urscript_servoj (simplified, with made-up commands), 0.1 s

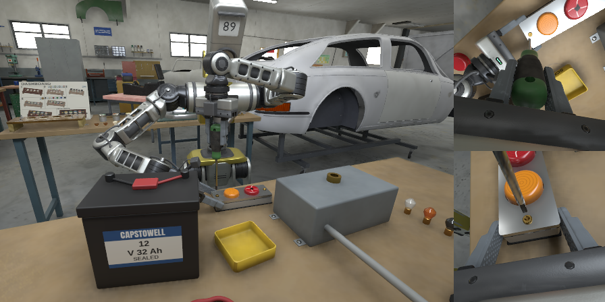R joints 40 49 -54 98 -69 61 -69, 416 -92 27, -6 84 -54, 100 7 0, 71. L joints 103 -5 -81 70 -80 101 -143, 418 -92 225, 0 0 -100, 64 77 0, 34. Torso joints 475. Base. Camera 1065 -221 426, -91 23 -34, 23 97 2
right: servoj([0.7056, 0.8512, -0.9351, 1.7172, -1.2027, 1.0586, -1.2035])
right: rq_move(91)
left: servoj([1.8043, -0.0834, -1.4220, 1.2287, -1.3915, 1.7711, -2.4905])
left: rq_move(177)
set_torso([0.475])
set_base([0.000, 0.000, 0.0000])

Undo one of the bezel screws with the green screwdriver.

right: rq_move(116)
left: servoj([1.7751, -0.0479, -1.4317, 1.2953, -1.4062, 1.7396, -2.4657])
left: rq_move(252)
set_base([0.000, 0.000, -0.0002])
